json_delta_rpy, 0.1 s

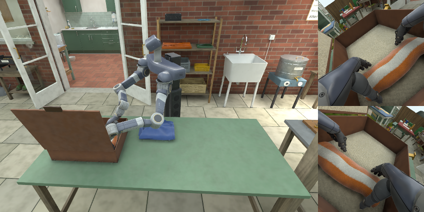R 517 154 852, 1 18 -98, 93 -36 -6, 95, tips 15 -8 124, 21 102 125, 4 102 126, -13 102 122, -28 102 104. L 604 305 852, -15 -9 -98, -77 63 6, 95, tips 15 9 124, 21 -101 126, 4 -102 126, -13 -103 122, -27 -99 105. Base. Camera 662 1295 1744, -37 -77 -52, -89 45 -2

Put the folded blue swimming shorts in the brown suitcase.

{"right": {"position": {"x": 0.8, "y": -0.2, "z": 8.9}, "rotation": {"roll": -0.2, "pitch": -0.2, "yaw": 0.0}}, "left": {"position": {"x": 0.2, "y": -0.6, "z": 8.8}, "rotation": {"roll": -0.1, "pitch": -0.2, "yaw": 0.0}}}
